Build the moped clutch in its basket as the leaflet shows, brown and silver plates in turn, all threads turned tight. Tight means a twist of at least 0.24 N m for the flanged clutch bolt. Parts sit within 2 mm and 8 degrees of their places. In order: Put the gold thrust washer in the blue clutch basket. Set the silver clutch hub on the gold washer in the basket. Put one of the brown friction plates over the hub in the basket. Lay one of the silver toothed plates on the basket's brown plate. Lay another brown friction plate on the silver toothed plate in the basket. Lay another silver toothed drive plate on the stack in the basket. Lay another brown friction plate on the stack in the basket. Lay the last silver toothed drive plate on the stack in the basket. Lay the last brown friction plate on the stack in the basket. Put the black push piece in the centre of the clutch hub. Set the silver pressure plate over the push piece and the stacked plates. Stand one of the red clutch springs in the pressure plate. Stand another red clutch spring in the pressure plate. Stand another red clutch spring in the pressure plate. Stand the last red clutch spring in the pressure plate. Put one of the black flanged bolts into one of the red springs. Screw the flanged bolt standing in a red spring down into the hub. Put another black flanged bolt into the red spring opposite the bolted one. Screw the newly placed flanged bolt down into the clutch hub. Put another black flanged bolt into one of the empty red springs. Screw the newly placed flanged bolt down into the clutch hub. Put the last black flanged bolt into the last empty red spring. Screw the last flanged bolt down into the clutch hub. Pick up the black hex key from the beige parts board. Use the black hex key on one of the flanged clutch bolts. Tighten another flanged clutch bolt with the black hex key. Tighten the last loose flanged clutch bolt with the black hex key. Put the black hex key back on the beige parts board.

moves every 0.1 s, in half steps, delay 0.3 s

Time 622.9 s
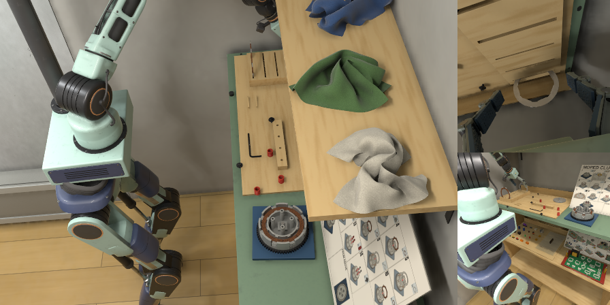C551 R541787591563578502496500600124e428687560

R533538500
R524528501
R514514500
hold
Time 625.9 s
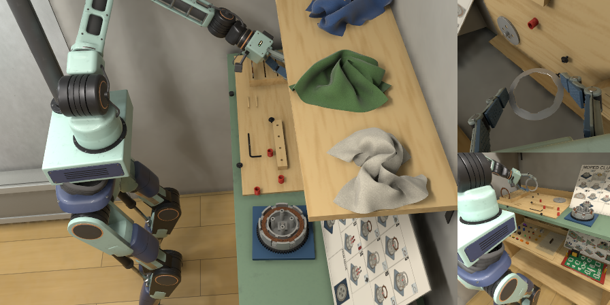C551 R524777543580545459479584551105e392703580

R457490378460506518500
R457492378464508525500
R461496378467510530500
R465498376470510535500
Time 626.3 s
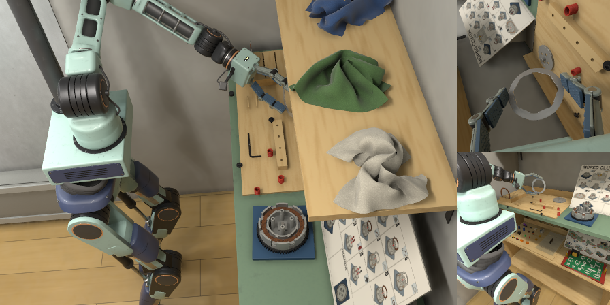C551 R513775517575536444471593520105e386710582

R469502375476512541500
R473504375482514547500
R483510379487514551500
R490514383491514553500
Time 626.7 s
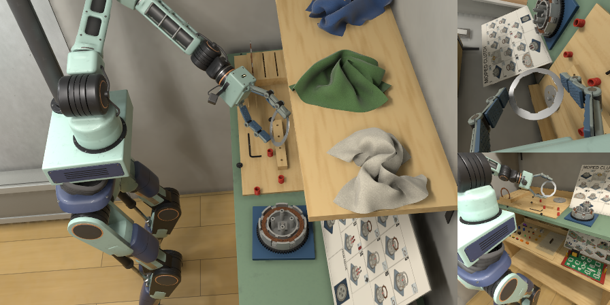C551 R505774490561540432447585503105e398701579

R498516392495514553500
R502518402498514549500
R509522409501514547500
R513528416503514546500
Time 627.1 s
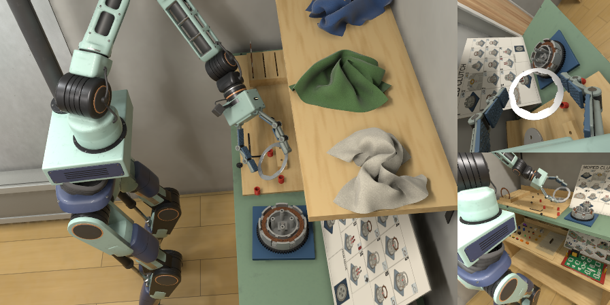C551 R501777465534554423419558505105e425679556

R518530423503514543500
R517528433503510538500
R516528447503508531500
R517528456503506527500
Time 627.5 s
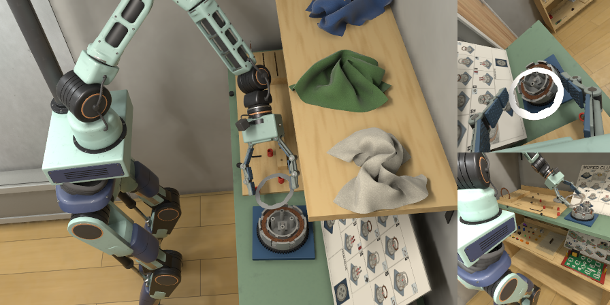C551 R504783446505562422405528516105e446676530

R516528466500504523500
R515526474498504520500
R508516486499502513500
R502506496
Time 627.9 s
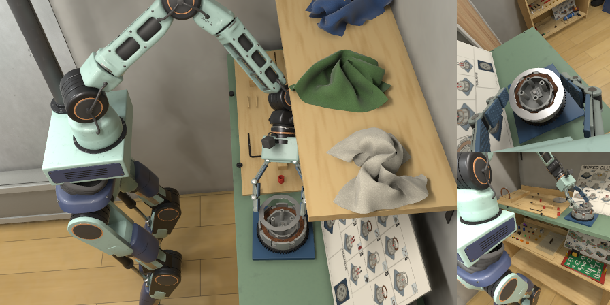C551 R507789436487563423402506521105e458685517

hold
hold
R499508503497500499500
R499516503
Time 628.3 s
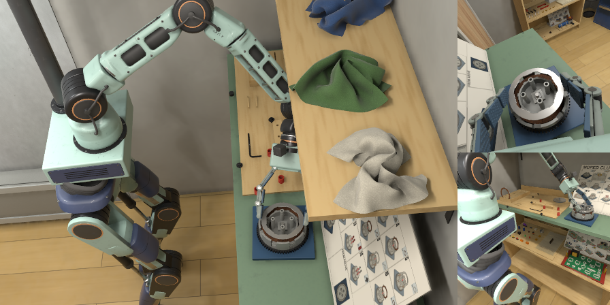C551 R508791434482562423403500522105e461689515

R499512503
hold
hold
R500500500
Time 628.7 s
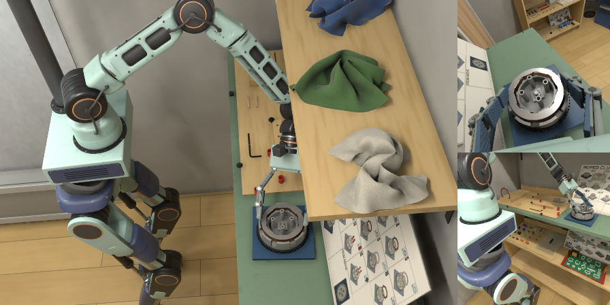C551 R508793435483561422403501522105e462691516

R500500500498500501515
hold
R500500500
hold
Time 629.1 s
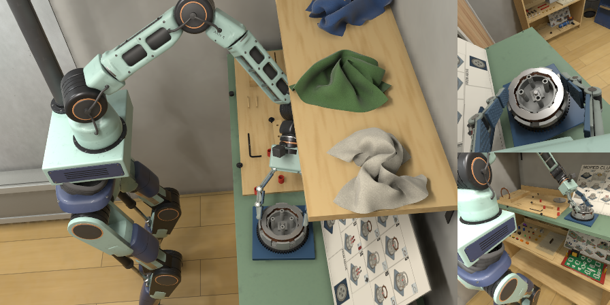C551 R508793435482560422403500522105e462691516

hold
hold
R500478500
R498458504
R486470523499504491500
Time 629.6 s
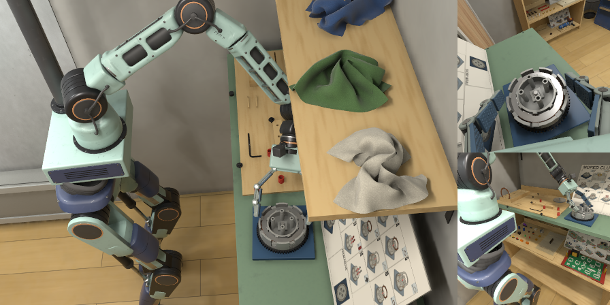C551 R508793435482560422403500522120e462691516

R473498548495508484500
R461516581488510481500
R453520605484510482506
R450518619484510482500e460522601
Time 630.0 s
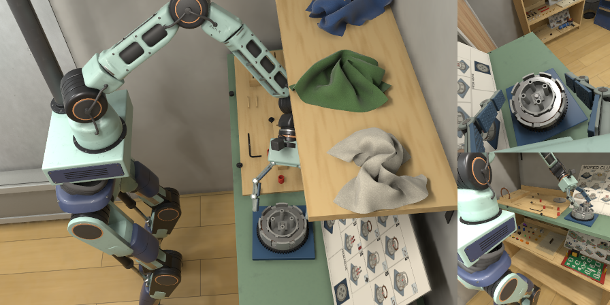C551 R506788438484560422403505524120e458686520

R454514623486510481500e454522595
R460508624487508480500e450516581
R464502627491508478500
R467496625496508474500
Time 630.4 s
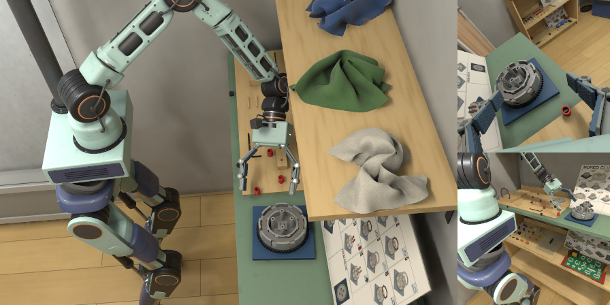C551 R497792461486554417407522529126e449689541

R473492626499508472500
R477488628504508469500
R478486630510508468500
R478482627515508464500
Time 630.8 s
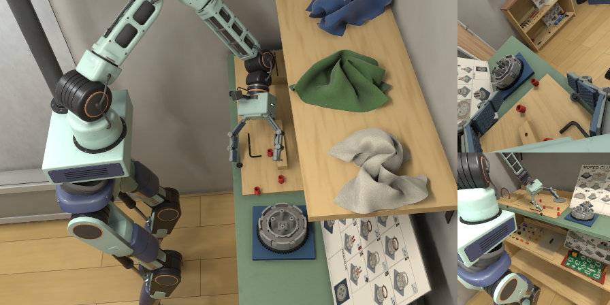C551 R490792489492551414414541532126e437689555

R482480625522508463500
R485478627528510461500e433464509
R486478624533510458500
R486478624539512457500
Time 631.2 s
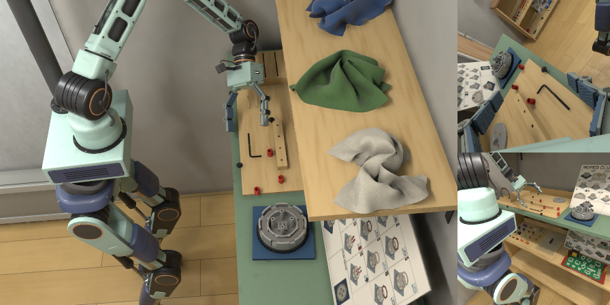C551 R486788517502558419430559541126e423683560

R486478624546512457500
R488480623552512455500
R488484621558514457500
R489490618562514459500
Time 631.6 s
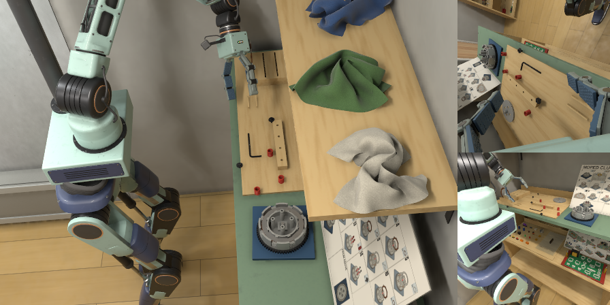C551 R483783545518574435455565562126e408674560

R490498612565514461500
R494510603568514465500
R499518588565512468500
R505524561549508476500
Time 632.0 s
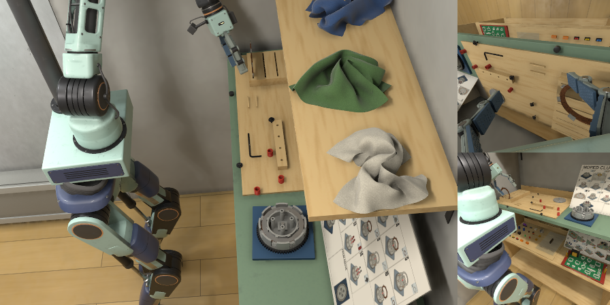C551 R481780571540586467482542589126e394666555

R510526534534506486500
R509518514517502494500
hold
hold
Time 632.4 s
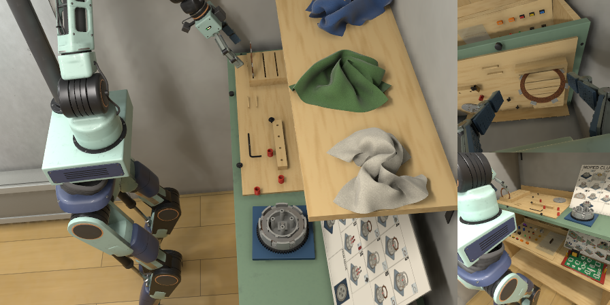C551 R482784588557582498495505600126e385668558

R513518501501500497500
R525534503
R528538504
R524530501
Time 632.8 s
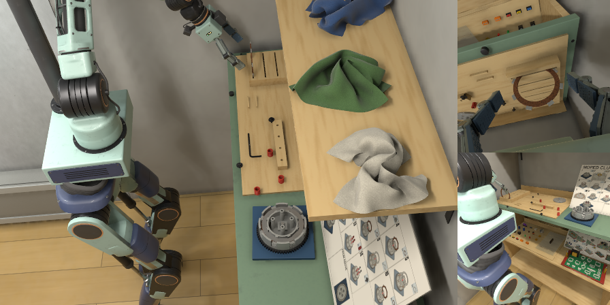C551 R483786589558581502496500600126e385670560

R513516501500498500500
hold
R499500498
hold
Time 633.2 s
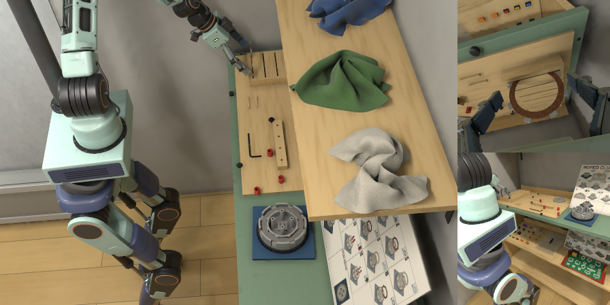C551 R489793590559581502496500600126e390675564

R502500499500500500477
hold
hold
hold
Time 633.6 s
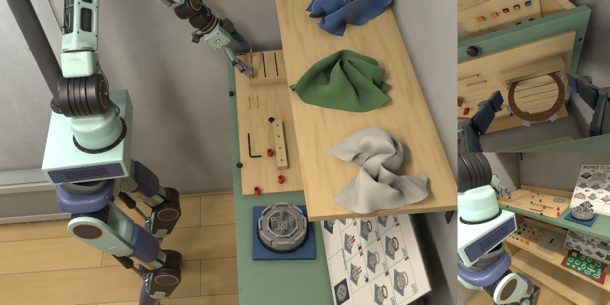C551 R489793589559581503495500600126e390675564

hold
hold
hold
hold
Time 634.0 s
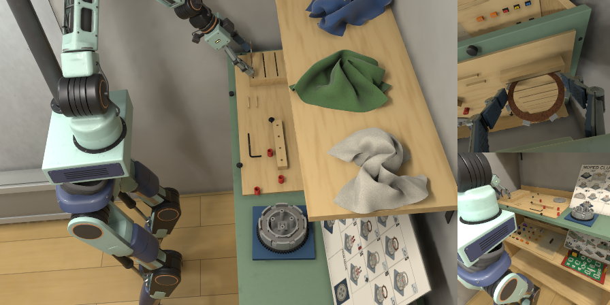C551 R489793589559581503495500600109e390675564

R498474501
R500450500
R502444492492496503500
R505454478483492503500
R509460447473486505500
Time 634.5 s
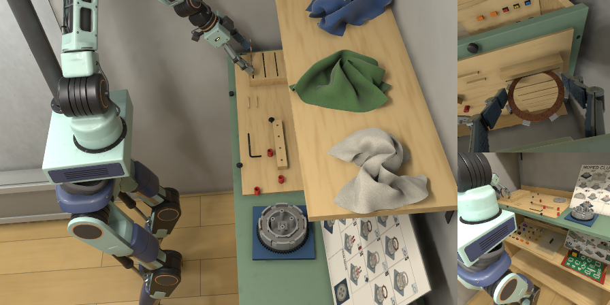C551 R489788589559581503495500600108e389671561

R511464413463482509500
R515472389460478511500
R518478378459478514500
R519484372460478516500
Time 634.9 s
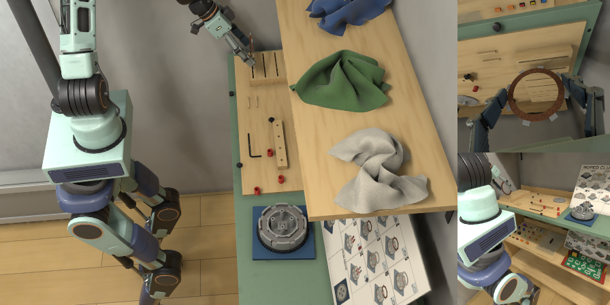C551 R490779578555583493485519597108e392663552

R521488371461478517500
R519492372464480518500
R519494372464480518500
R519496372465480520500e530498481
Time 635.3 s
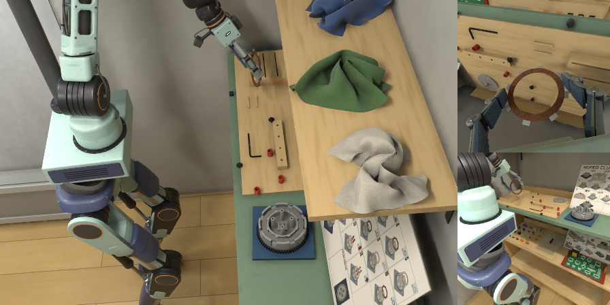C551 R493775550548585477464542583108e400657541

R519500372464480522500
R520502370466482524500
R521502371467482526500
R521504371468480527500
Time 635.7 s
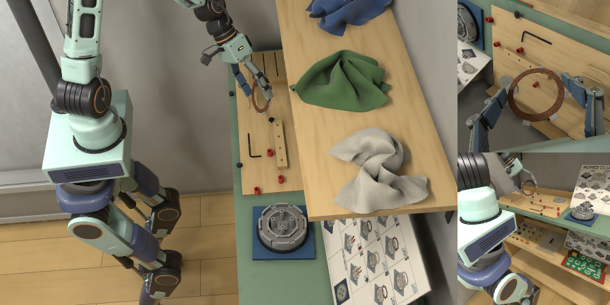C551 R497774522539584462445554563108e407655535

R519506372468480527500
R520508370470482528500
R521510371470482531500
R522514373471484533500
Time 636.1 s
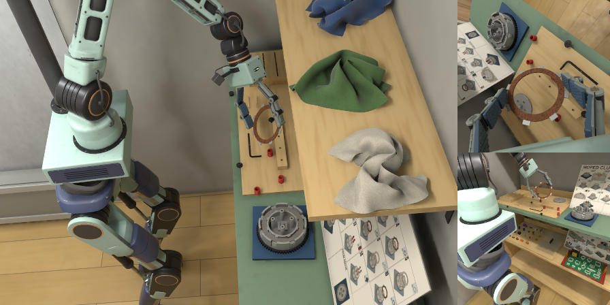C551 R500775494528580447425553541108e418657531

R520516374472484534500
R520520374473484536500
R521526376474484538500
R521536383477486538500
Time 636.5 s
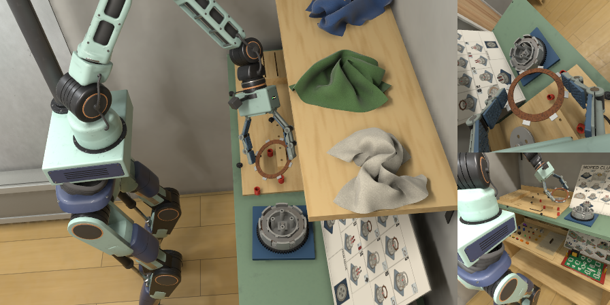C551 R504778465515573434410537521108e433664528

R518542397478486537500
R513544426481488531500
R507540462488492522500e544560506
R504524488493496511500e522536509
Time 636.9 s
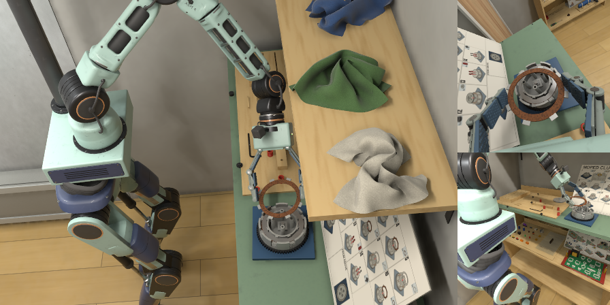C551 R507786439501564423401510507109e451678522

hold
hold
hold
hold
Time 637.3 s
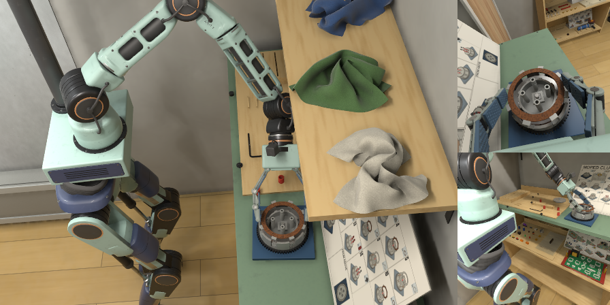C551 R508791434497559419400500503108e458686522

hold
R499510503
R499518503500498500500
R498514501
hold
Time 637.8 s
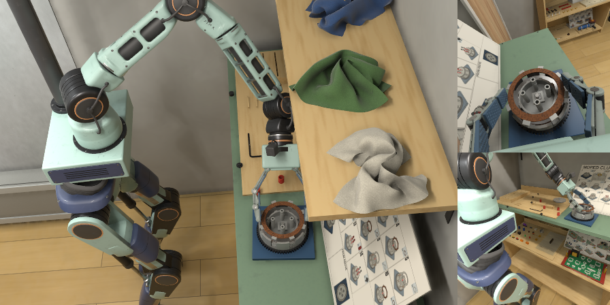C551 R508792434498559419400500503108e458686522

R500500500
hold
R500500500500500500515
hold
hold
